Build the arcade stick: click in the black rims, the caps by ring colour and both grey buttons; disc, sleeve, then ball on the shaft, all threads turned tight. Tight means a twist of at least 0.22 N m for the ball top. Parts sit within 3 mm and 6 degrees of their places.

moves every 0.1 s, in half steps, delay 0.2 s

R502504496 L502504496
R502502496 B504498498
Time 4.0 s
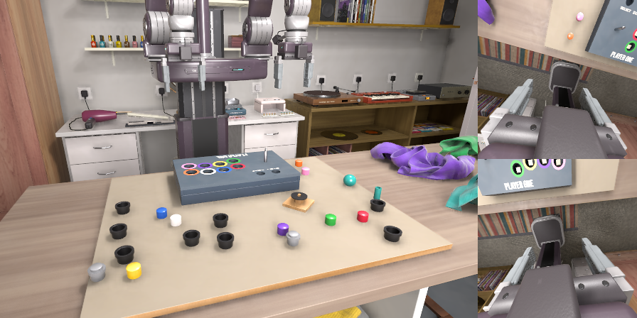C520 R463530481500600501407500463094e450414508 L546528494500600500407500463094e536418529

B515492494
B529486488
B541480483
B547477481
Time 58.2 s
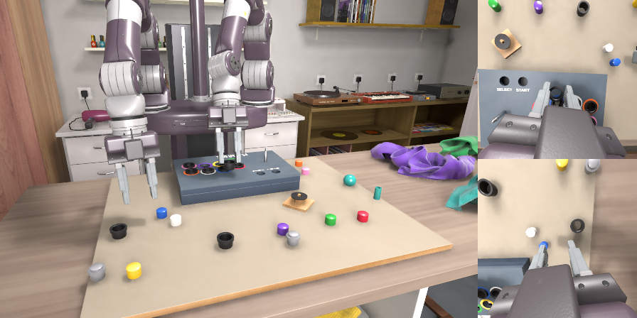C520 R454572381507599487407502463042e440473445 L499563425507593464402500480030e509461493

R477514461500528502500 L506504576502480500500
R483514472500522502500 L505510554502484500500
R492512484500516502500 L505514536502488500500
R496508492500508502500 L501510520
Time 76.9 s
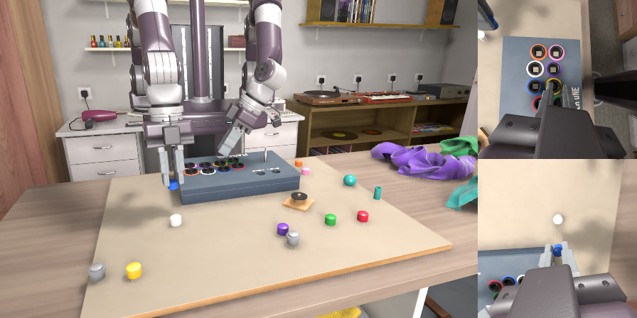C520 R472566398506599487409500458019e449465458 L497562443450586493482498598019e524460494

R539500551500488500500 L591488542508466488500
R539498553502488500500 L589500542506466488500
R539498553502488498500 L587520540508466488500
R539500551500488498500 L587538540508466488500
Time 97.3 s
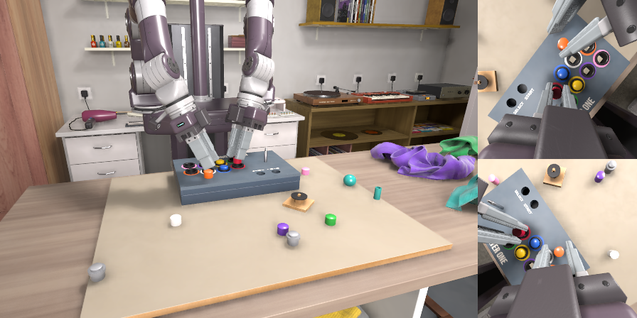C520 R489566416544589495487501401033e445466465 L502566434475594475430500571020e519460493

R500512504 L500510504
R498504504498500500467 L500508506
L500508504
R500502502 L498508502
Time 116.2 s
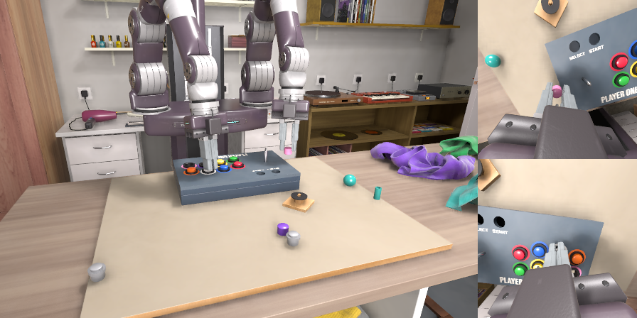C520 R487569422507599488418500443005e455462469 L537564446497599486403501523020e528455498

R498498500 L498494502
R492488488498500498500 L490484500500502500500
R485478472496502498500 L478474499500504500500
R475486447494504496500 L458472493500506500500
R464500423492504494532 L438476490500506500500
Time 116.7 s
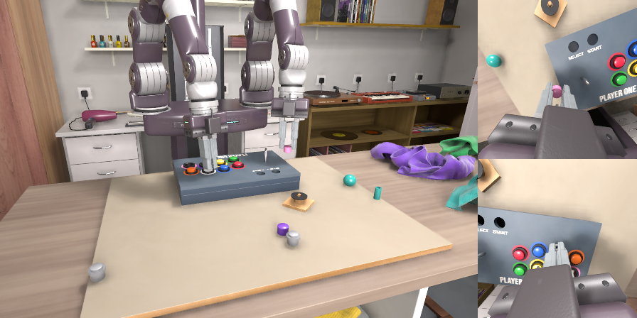C520 R486567420508599488418500443005e453461469 L536561446497599486403501524020e527453500

R458508409490504494500 L424486484500508502500
R455508403490504494500 L416494484502508502500
R455510399490506494500 L412504484500508502500
R453510399488506494500 L412512484500508502500
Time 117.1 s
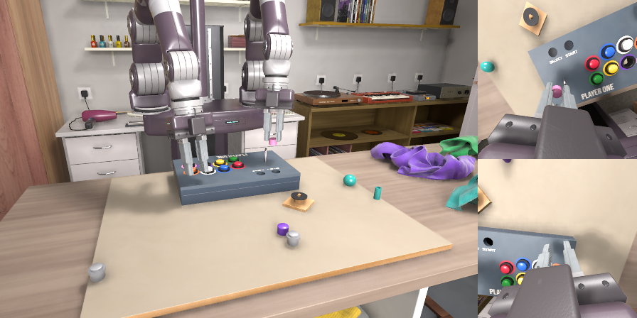C520 R478567402512598482416500445037e449465460 L522556443497599487404501529020e521452501

R453510399488504496500 L414516486500508502500
R455510399490504496500 L412518486500508502500
R455510399490504494500 L412518486500508502500
R453510399488506494500 L414518484500508502500
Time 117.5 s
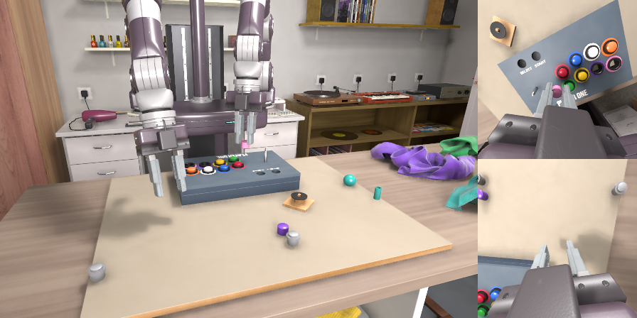C520 R468569380515596475414500448037e444474448 L503558439496599487406501535020e513455496

R455510401488506494500 L414518484500508502500
R457510403488504494500 L416518486500508502500
R460510413488504494500 L424516488498508502500
R466510427490504494500 L436516490498508502500
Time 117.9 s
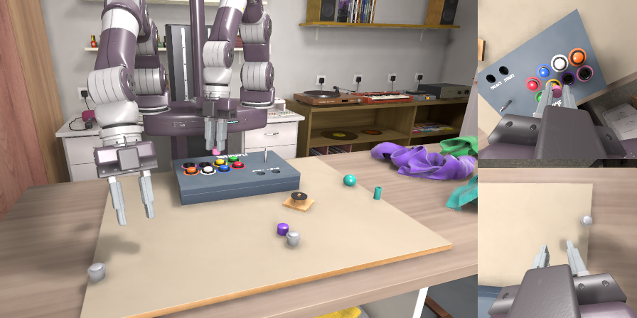C520 R458571357518593468412500452037e438486436 L484561436496599488408501540020e504460491

R477510449492504496500 L456516495500506502500
R487512468492504496500 L474516499500504502500
R496508486 L488512500
R500504498 L496506502
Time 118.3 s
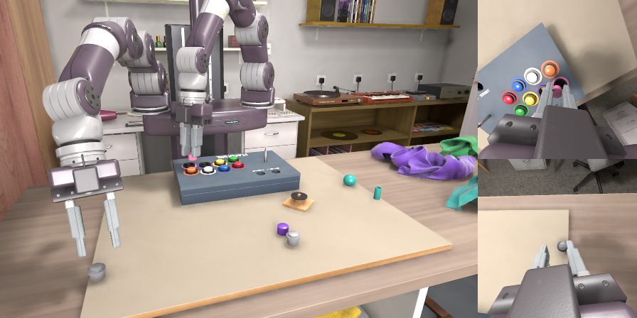C520 R451573343520590462411501454037e435497430 L472564433495599488411500545020e498463488

R500502504 L500502502
hold
hold
hold
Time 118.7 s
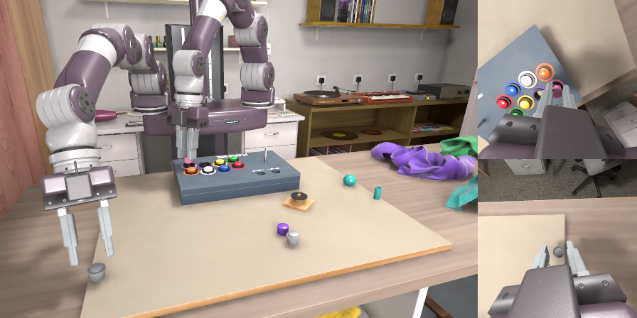C520 R451574341521590461411501455037e434498430 L471565433494599488411500545020e498464487

hold
hold
R502500506
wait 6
L502504504
L502508504
L502512504
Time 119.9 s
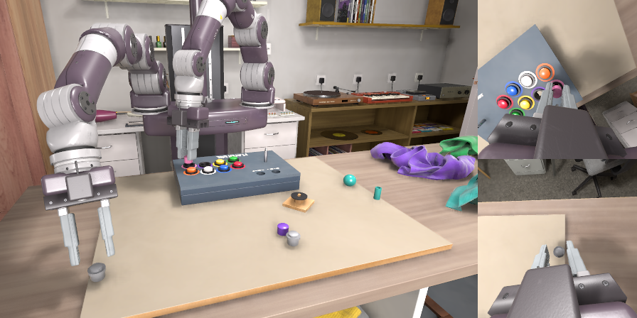C520 R451574341521590461411501455037e435498430 L471565433494599488411500545020e498464487

L502512502
L502510504
L500508506
L500508504
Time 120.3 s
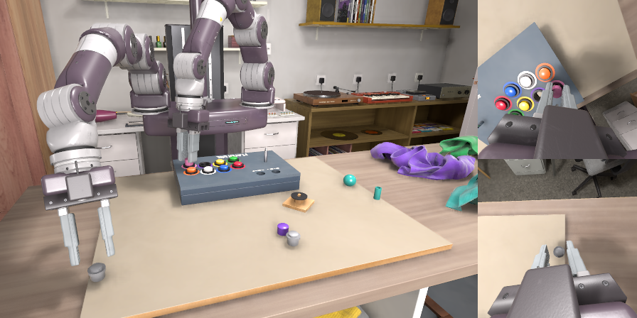C520 R451574341521590461411501455037e435498430 L471567433494599488411500545020e498465486

L498508504
L500506502
R500500506 L502506502
hold
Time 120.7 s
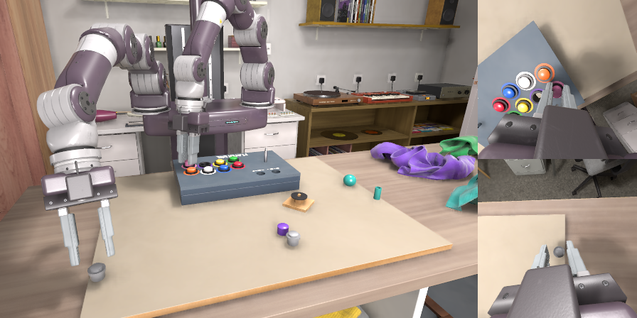C520 R451574341521590461411501455037e435498430 L471569433494599488411500545020e497465486

hold
L500502504
hold
L500502502500500500510
L500502502500500500506
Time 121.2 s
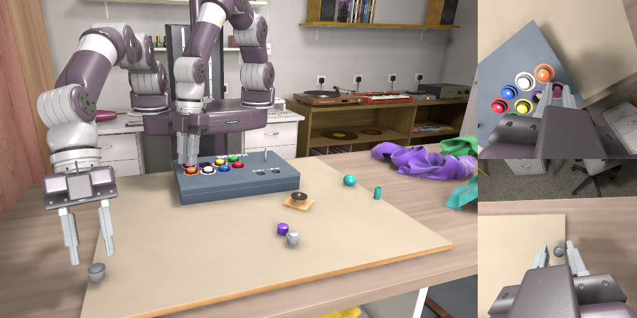C520 R451574341521590461411501455037e434497430 L471569433494599488411500545020e497466486

L500498502
L498490498
L496484492
L498488494
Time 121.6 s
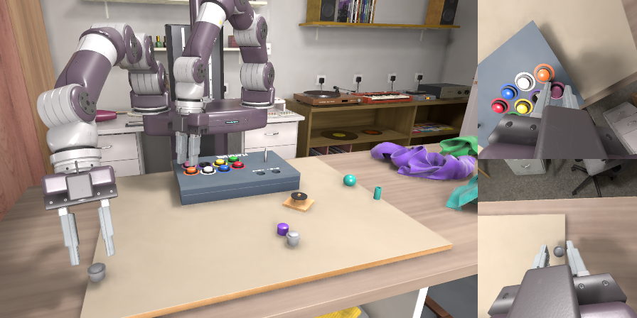C520 R451574341521590461411501455037e434497430 L471568433494599488411500545026e497465486

L500498500500500500481
L500504502
L502510504
L502524506
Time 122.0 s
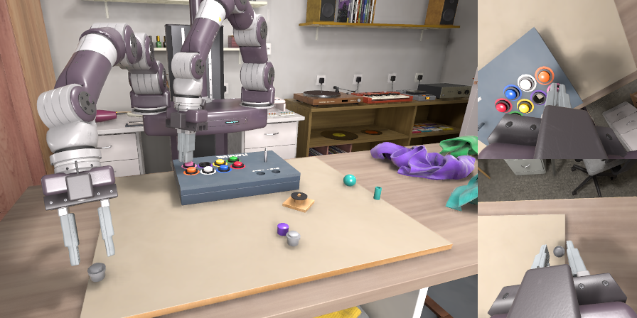C520 R451574341521590461411501455037e434497430 L470567432494599488411500545004e497465486

L502536508
L504542508
L504544508
L502522506
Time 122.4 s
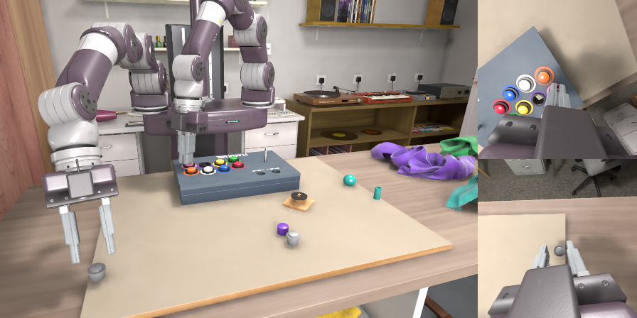C520 R451573342521589460411501455037e435498430 L470568432494599487411500545004e497466485

L502498500
L510484492500494500500
L521476479494488500500
L541484463492482500500
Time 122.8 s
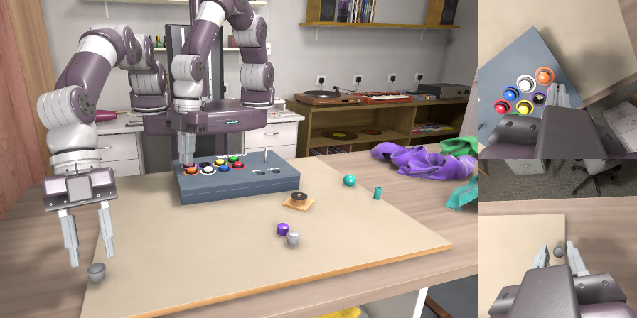C520 R451574341521590461411501455037e434498430 L471567431494599488410500543004e498465485

L557498446492476500529
L566508436492472500500
L570510430492472500500
L574510430492472500500
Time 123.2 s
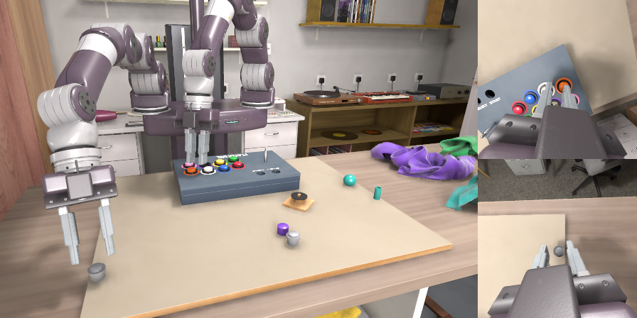C520 R451574341521590461411501455037e434497430 L482565419496598482404502528033e502467481

L574512430490472498500
L574512428490472498500
L574512428490472500500
L572512430490472500500
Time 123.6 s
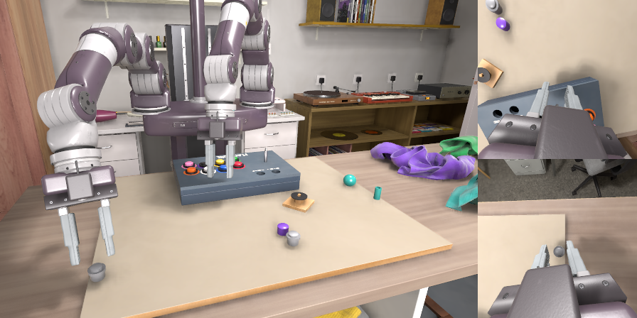C520 R451574341521590461411501455037e434497430 L498567403501597476400502507033e509473473

L572512428490472498500
L574512430492472498500
L572510430490472500500
L564510438490472500500
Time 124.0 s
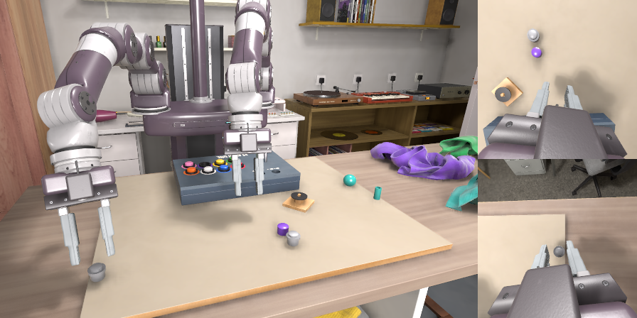C520 R451574341521590461411501455037e434497430 L514569386506596472401502485033e515483464

L555512451490472498500
L539512465492478498500
L523512479494484500500
L512510492496492500500
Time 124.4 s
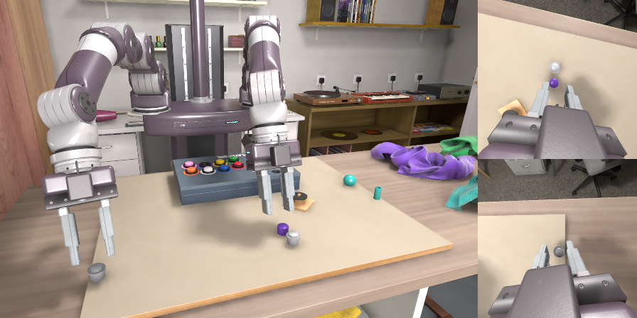C520 R451574341521590461411501455037e434497430 L525572374512594468406501466033e519493458

hold
hold
L500502504
hold
hold
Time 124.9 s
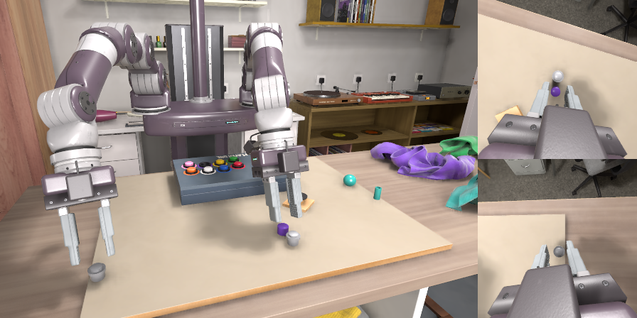C520 R451574341521590461411501455037e434497430 L527573372513594467407500463033e520496457

L500500504
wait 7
L500500506
hold
hold
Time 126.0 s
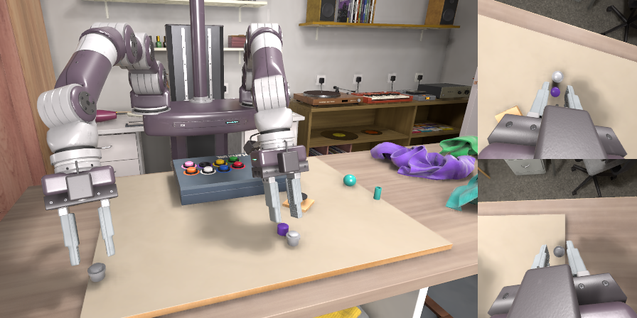C520 R451574341521590461411501455037e434497430 L527573372513594467407500463033e520495457

hold
L500516506
L500530508
L502528508
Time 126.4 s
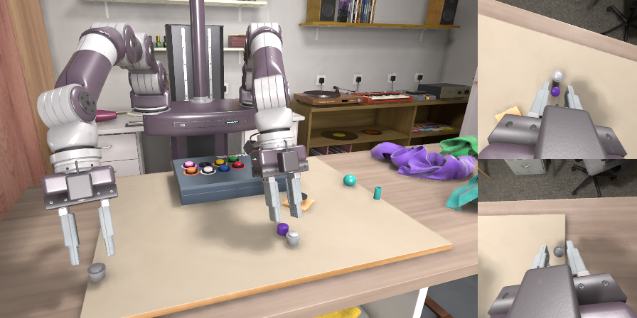C520 R451574341521590461411501455037e434497430 L527574372513594467407500463033e520496457

L502518506
L500512506
hold
hold
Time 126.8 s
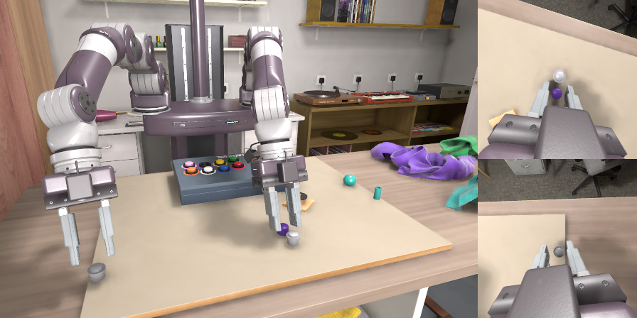C520 R451574341521590461411501455037e434497430 L527579373513594467407500463033e520498456

L500500504500500500467
hold
hold
hold
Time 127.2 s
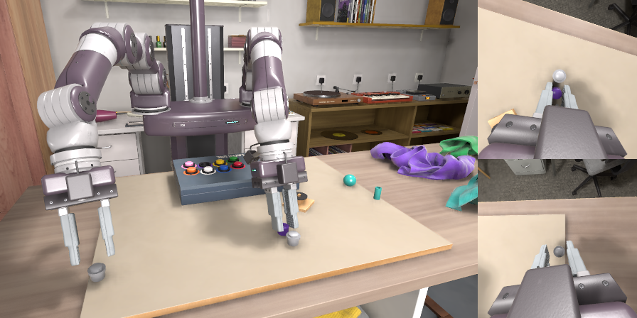C520 R451574341521590461411501455037e434497430 L527579373513594467407500463020e520498456

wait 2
L500498506
L494486512
L485474522
L471472543500504500500
L458476561500506500500
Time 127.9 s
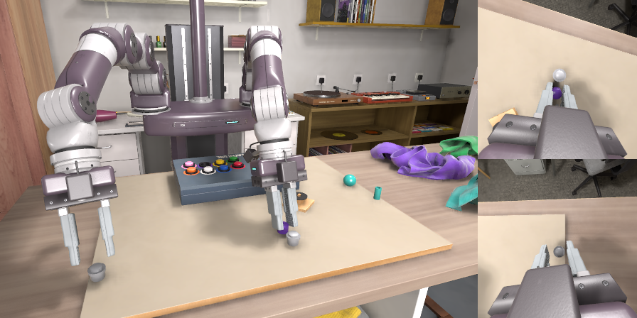C520 R451574341521590461411501455037e434497430 L526576374513593467407500463020e519494458

L450476571500504500500
L444476575502504500500
L444476577502506500500
L444476577502506500500
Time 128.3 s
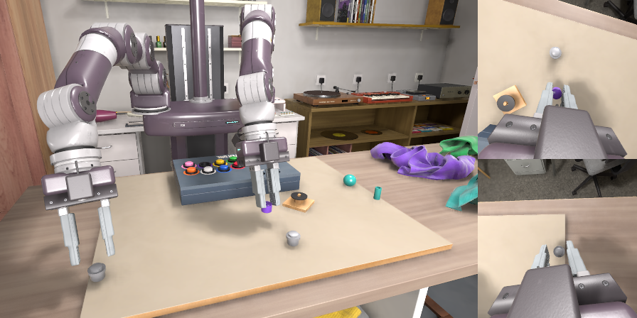C520 R451574341521590461411501455037e434497430 L516571387512593466406500466020e514479468

L444478577502504500500
L444480579502504500500
L442484580502506500500
L442486580502506500500
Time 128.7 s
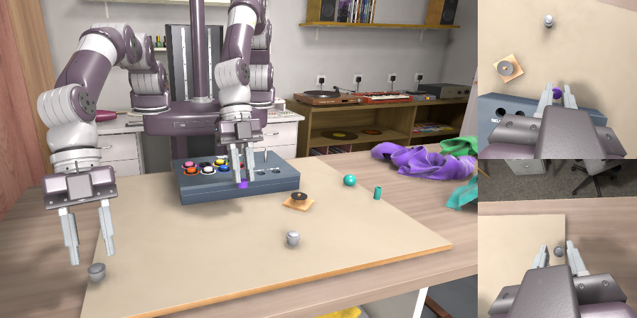C520 R451574341521590461411501455037e434497430 L504565404511593465405500470020e508468479

L442492580502504500500
L442496580502504502500
L448502571500506502500
L456506561500506500500
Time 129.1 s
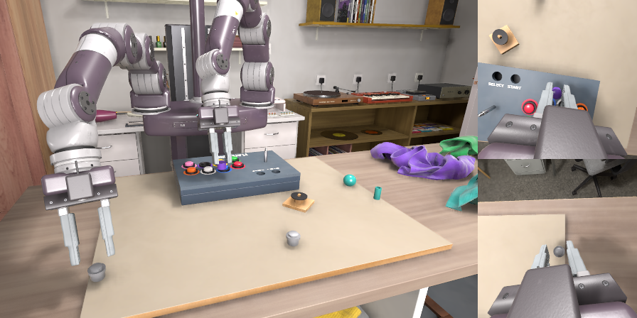C520 R451574341521590461411501455037e434498430 L492562421510593465404500474020e504462491

L469510545502504500500
L481514529
L490512516
L496506508
